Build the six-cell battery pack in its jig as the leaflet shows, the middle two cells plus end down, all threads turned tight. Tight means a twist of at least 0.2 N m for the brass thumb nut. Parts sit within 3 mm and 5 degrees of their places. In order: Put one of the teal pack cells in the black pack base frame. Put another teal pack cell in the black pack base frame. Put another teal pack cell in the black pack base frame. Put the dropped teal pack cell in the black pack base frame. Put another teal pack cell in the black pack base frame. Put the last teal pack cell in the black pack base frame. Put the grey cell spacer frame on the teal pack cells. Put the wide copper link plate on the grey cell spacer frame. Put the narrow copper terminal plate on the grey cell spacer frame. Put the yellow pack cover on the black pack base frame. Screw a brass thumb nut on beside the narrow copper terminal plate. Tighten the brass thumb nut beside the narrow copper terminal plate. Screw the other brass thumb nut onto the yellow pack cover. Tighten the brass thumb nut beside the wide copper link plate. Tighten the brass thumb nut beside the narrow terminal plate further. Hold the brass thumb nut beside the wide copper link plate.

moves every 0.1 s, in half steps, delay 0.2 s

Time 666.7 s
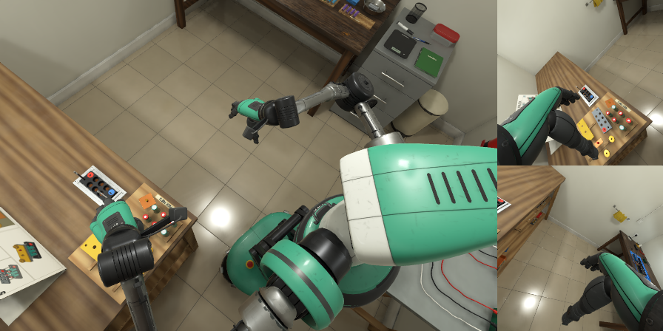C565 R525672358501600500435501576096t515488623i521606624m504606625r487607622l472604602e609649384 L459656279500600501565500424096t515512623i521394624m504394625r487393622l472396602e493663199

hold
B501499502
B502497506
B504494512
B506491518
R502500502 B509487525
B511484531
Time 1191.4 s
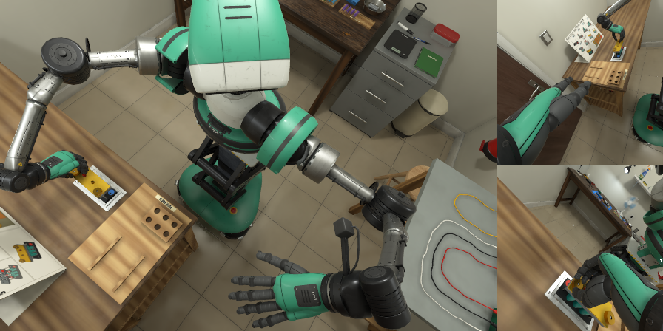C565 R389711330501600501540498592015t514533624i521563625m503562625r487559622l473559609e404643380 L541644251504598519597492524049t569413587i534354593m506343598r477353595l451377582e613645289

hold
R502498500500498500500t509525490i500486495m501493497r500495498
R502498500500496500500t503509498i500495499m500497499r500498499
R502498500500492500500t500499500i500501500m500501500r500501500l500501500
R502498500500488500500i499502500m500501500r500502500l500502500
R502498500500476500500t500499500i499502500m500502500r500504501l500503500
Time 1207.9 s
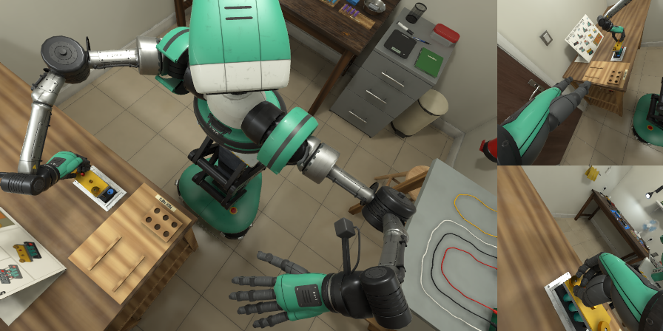C565 R390711329501600502518498598007t516539623i521568625m504554622r487559621l473561609e404642380 L541644251504598519597492524049t569413587i534354593m506343598r477353595l451377582e613645288

hold
Rm500500501
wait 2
R498502502500500500500
R498502502500498500500
R500502500500496502500
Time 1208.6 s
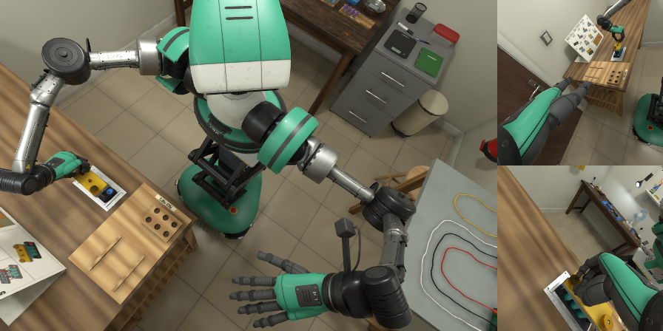C565 R390711329501600502526498597006t516539623i520568625m504551621r487559621l473561609e404642379 L541644251504598519597492524049t569413587i534354593m506343598r477353595l451377582e613645288

R500502498500496502500
R500502498500496500500
R500502498500496500500
R502502498500496500500
R502502498498496500500
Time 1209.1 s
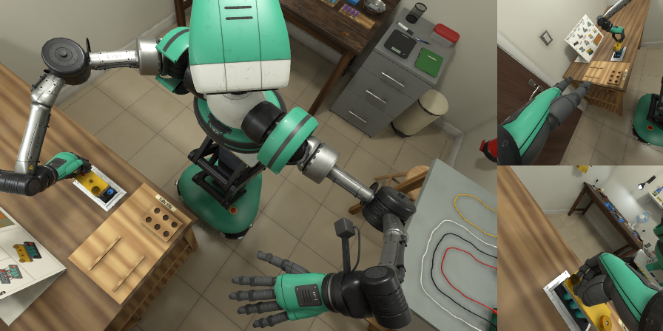C565 R391712328501600502522498597005t516539622i519568625m504551621r487559621l473561609e404642379 L541644251504598519597492524049t569413587i534354593m506343598r477353595l451377582e613645288

hold
Rt512523489m500502501
R496502501500500500500
hold
Rt509517493i500483495
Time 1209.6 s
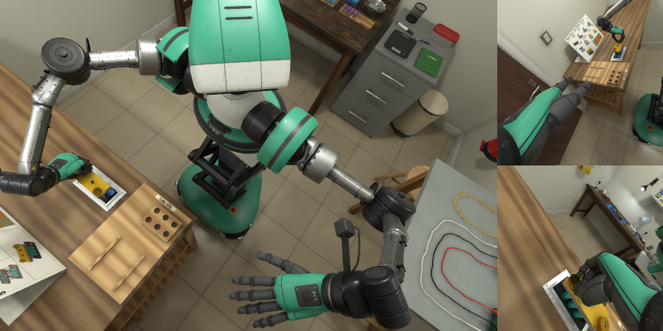C565 R391712328501600501519498598005t516539622i519568625m504551622r487559621l473561609e404642379 L541644251504598519597492524049t569413587i534354593m506343598r477353595l451377582e613645288

Rt503506498i500494499m500501500
Rt500499500i500501500r500501500l500501500
Rt500499500m500501500r500502500l500502500
Rt501499500i500502500m500502500r500503500l500503500
Rt502498500i500502500m500503500r500503500l500503500
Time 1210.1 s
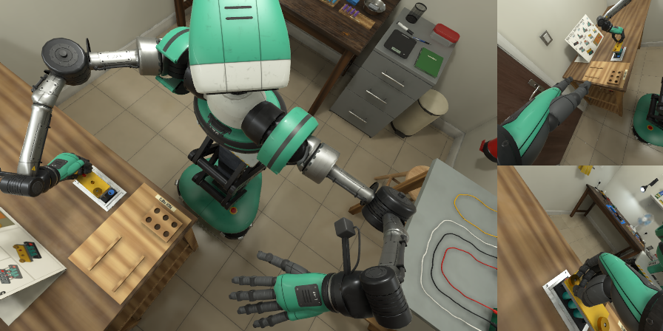C565 R391712328501600502519498598008t515537623i519570625m504552622r487559621l473562609e404642379 L541644251504598519597492524049t569413587i534354593m506343598r477353595l451377582e613645288

Rt502492500i500506500m500508501r500507500l500507500
Rt502487501i501507500m500514503r500509500l500509500
Rt501487501i501504500m500514503
Rt499493501i501500500m500511502
R502498500i501497500
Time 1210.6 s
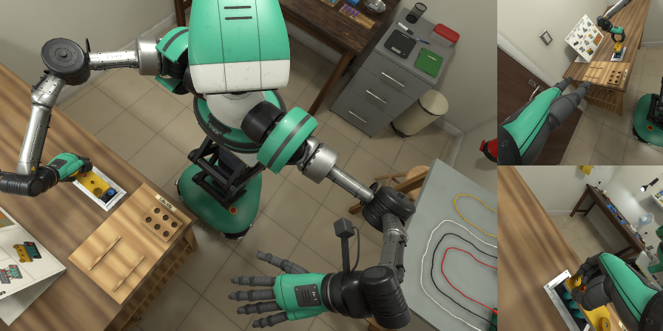C565 R391712328501600501520498598027t516527623i520577625m504563624r487568621l472571609e404642379 L541644251504598519597492524049t569413587i534354593m506343598r477353595l451377582e613645288

Ri501496500
R500496500i500496500
Ri500496500
hold
R500498500
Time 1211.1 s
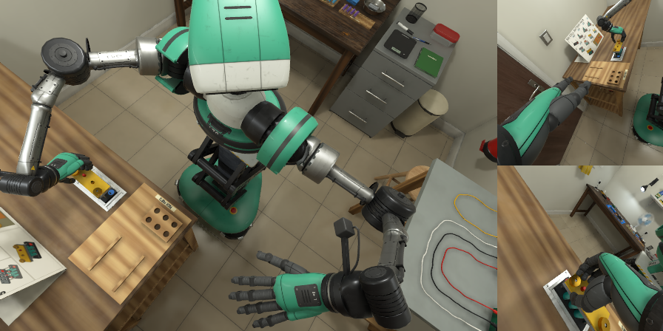C565 R391712328501600501520499598033t515523624i521572625m504571625r487571621l472573609e404642379 L541644251504598519597492524049t569413587i534354593m506343598r477353595l451377582e613645288

hold
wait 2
R502486500t500501500i500499500r500499500l500499500
R504474499t500504499i500497499
R518472487500496500500
R537480471500490500500t500503500i500498500m500499500
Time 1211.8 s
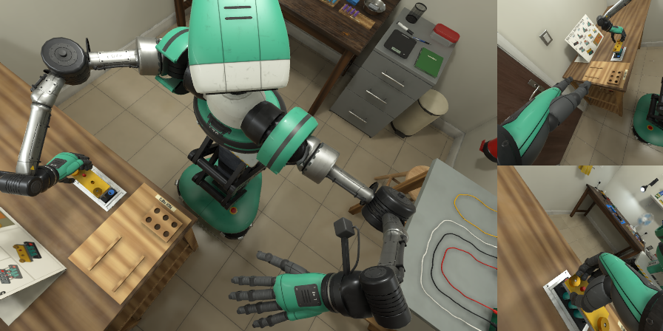C565 R391710328501600501520499598032t515523624i521570625m504571625r487570621l472573609e404641379 L541644251504598519597492524049t569413587i534354593m506343598r477353595l451377582e613645288

R553490460500486500500t500499501i500501501m500500501e518486466
R560496455500484500500t500501500i500500501m500499500e525476459
R562498455498484500500t500498500i500501500e525480457
R557500459498486500500t500499500e522492461
R541506470498490500500
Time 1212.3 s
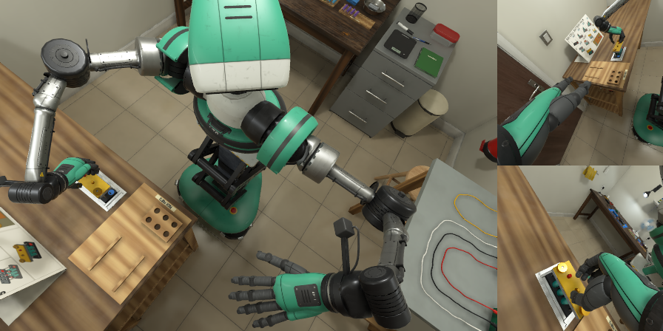C565 R401706320501600501511499599029t515526624i521569626m504570625r487570621l472572609e408638373 L541644251504598519597492524049t569413587i534354593m506343598r477353595l451377582e613645289

R525510482500494500500
R511508492
hold
hold
hold
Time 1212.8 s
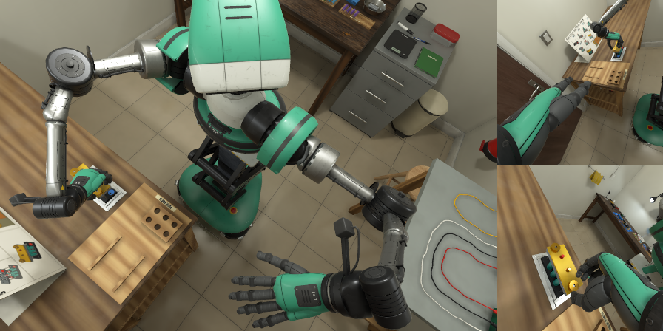C565 R410708313500600501503499600030t515525624i521569625m504570625r487570621l472572609e412637366 L541644251504598519597492524049t569413587i534354593m506343598r477353595l451377582e613645289

R498508500
R498514498498500498500
R498518498
R498514500
R500510500
hold
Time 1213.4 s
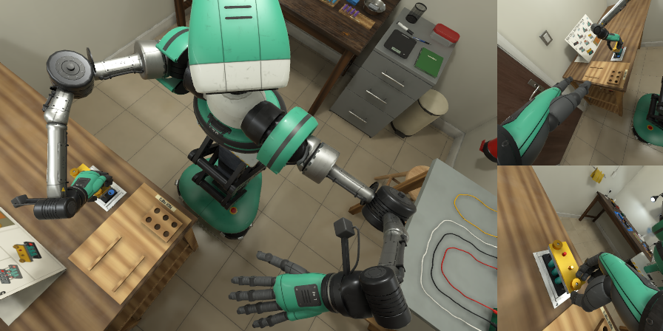C565 R410711313501600500503500600030t515525624i521569625m504570625r487570621l472572609e412639366 L541644251504598519597492524049t569413587i534354593m506343598r477353595l451377582e613645289

hold
hold
R500498500500494500500t500504500i500495500m500496500r500496500l500495500
R500498502500492500500
R500498502500492500500m500496500r500496500l500495500
R500500500t500503500i500501500m500496500r500496500l500495500
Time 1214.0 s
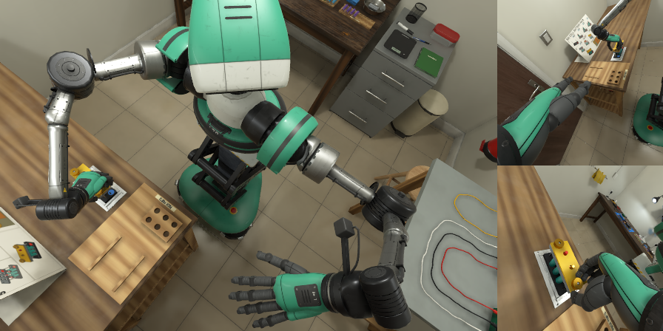C565 R410711313501600500500500600026t515526624i521567625m504568625r487568621l472570609e412639366 L541644251504598519597492524049t569413587i534354593m506343598r477353595l451377582e613645289

Rt500503500i500501500m500496500r500496500l500495500
R500500500500504500500t500503500m500496500r500496500l500495500
R500500500500510500500t500503500m500501500r500496500l500495500
R500500500500518500500t500499500i500499500m499500500l500499500
R500500500502534500500t501509498i500494499m500497499
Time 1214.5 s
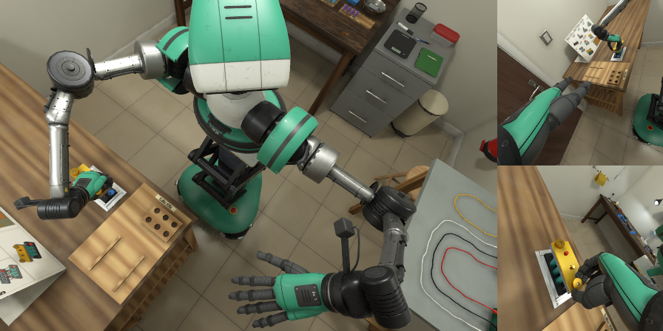C565 R410711313501600500501500600020t515530624i521567626m504564625r487561621l472561609e411639366 L541644251504598519597492524049t569413587i534354593m506343598r477353595l451377582e613645289

R498500502502546500500t501514495i500491497m500495498
R498500502500534500500i500492498
Rt503516494i499491497m500495498
Rt505519493i499490497m500494498
Rt506522492i499489496m500493497
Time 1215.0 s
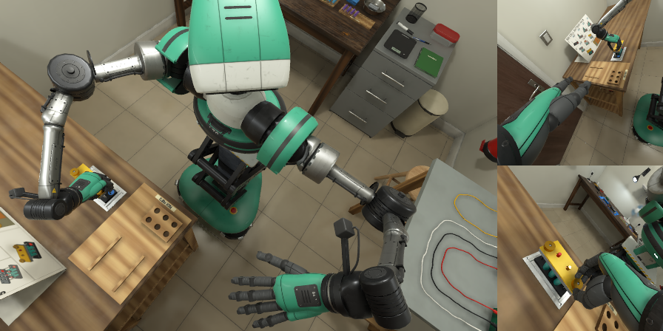C565 R410712313501600501526499596017t513532623i521565625m504563625r487560621l472562609e411641366 L541644250504598519597492524049t569413587i534354593m506343598r477353595l451377582e613645289

R500500500500504500500t507527490i499486496m501491497
R500500500500520500500t508529487i499484494
R498500500500536500500
R498500502500546500500t509530487i499483494m500488496r500499500l500499500
R500498502500546500500m500488495
R500500502500530500500
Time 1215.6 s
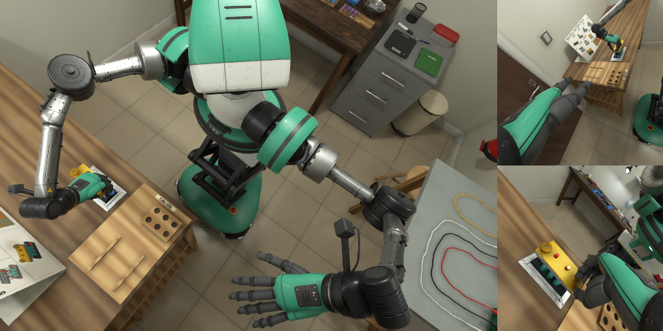C565 R410712313501600501539499592015t511534623i522564625m504564625r487560621l472562609e410642367 L541644250504598519597492524049t569413587i534354593m506343598r477353595l451377582e613645289

Rt513529487
hold
hold
Rt505515495i498492498m501494498
Rt496500500i500501500m500499500
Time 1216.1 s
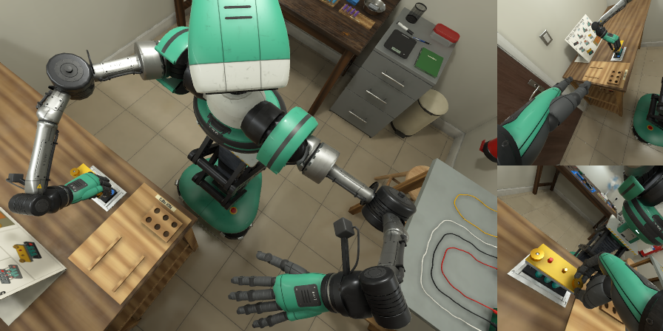C565 R410712313501600501557499582014t514534623i523563625m503563625r487559621l472561609e409643368 L541644251504598519597492524049t569413587i534354593m506343598r477353595l451377582e613645289

Rt496499500m500501500r500501500l500501500
Rt497499500i500502500m500501500r500502500l500502500
Rt498499499i500502500m500502500r500503500l500503500
Rt498498499i500503500m500503500r500504500l500504500
Rt501490500i500509500m500508500r500510500l500511500
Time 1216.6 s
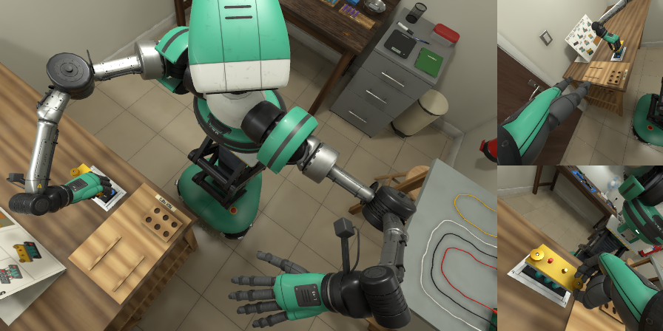C565 R410712313501600501557499582019t511531624i523566625m503565626r487560621l472562609e409643369 L541644251504598519597492524049t569413587i534354593m506343598r477353595l451377582e613645289

R500498500t503490500i499508500m501506499r500510500
Rt504493501i498505500
Rt503498501i499499501m501500500
Ri499497500
hold
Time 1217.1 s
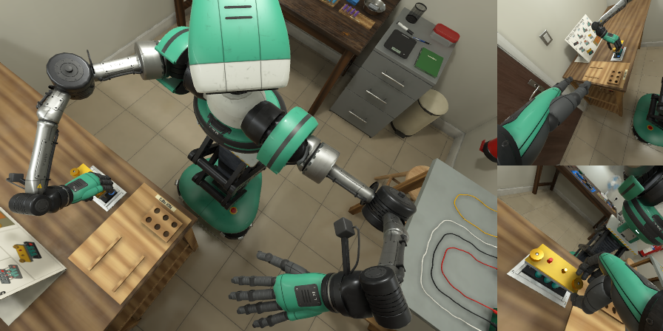C565 R410712313501600501557499582036t514522624i522574625m504572625r487571621l472573609e409643369 L541644251504598519597492524049t569413587i534354593m506343598r477353595l451377582e613645289

hold
R500486500
R502470502e502480502
R505448507
R510434514
R522434528
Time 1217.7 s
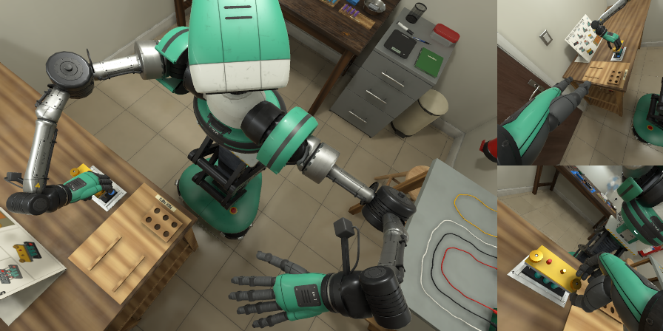C565 R410709313501600501557499582034t515522624i521571625m504571625r487571621l472573609e409642369 L541644251504598519597492524049t569413587i534354593m506343598r477353595l451377582e613645289

R530446541
R528462541
R520474529
R512488514
hold
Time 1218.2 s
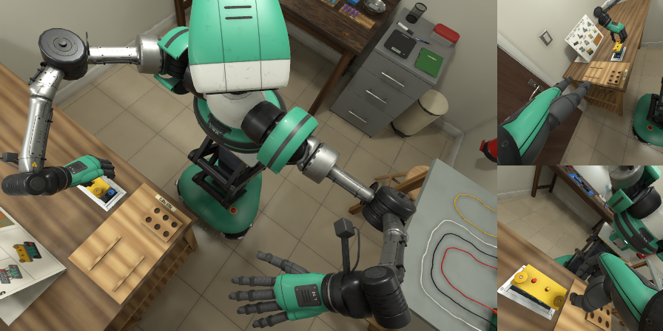C565 R415694320501600500557500582034t515522624i521571625m504571625r487571621l472573609e407634378 L541644251504598519597492524049t569413587i534354593m506343598r477353595l451377582e613645289

R500500500
hold
hold
hold
hold
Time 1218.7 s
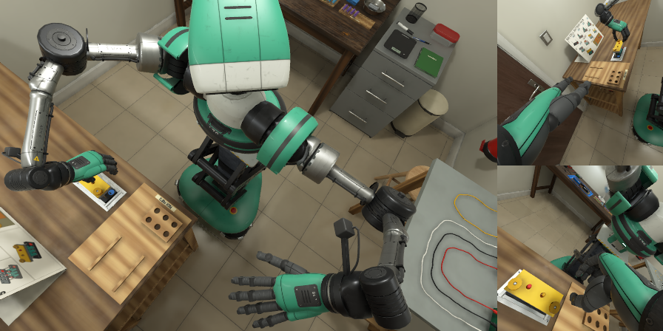C565 R417693322501600501557499582034t515522624i521571625m504571625r487571621l472573609e406633380 L541644250504598519597492524049t569413587i534354593m506343598r477353595l451377582e613645289

hold
hold
hold
hold
hold
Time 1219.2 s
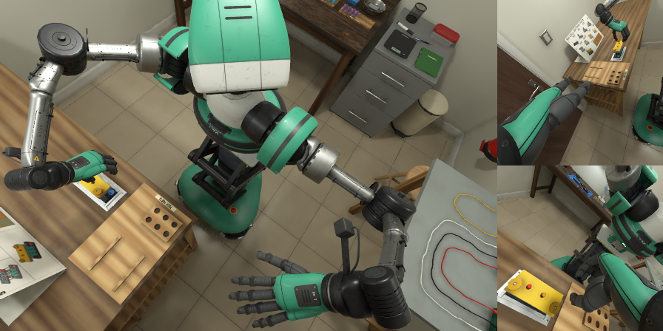C565 R416693322501600501557499582034t515522624i521571625m504571625r487571621l472573609e406633380 L541644251504598519597492524049t569413587i534354593m506343598r477353595l451377582e613645289

hold
hold
hold
hold
hold
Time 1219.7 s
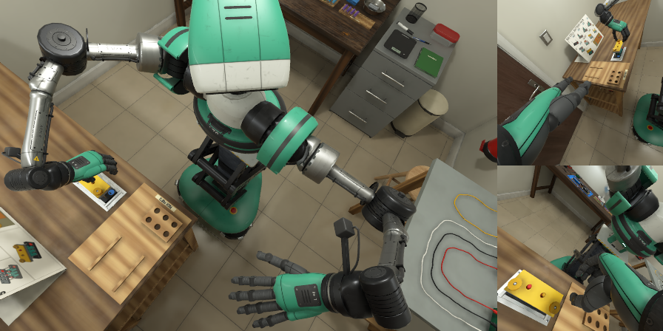C565 R416693322501600501557499582034t515522624i521571625m504571625r487571621l472573609e406633380 L541644251504598519597492524049t569413587i534354593m506343598r477353595l451377582e613645289

done
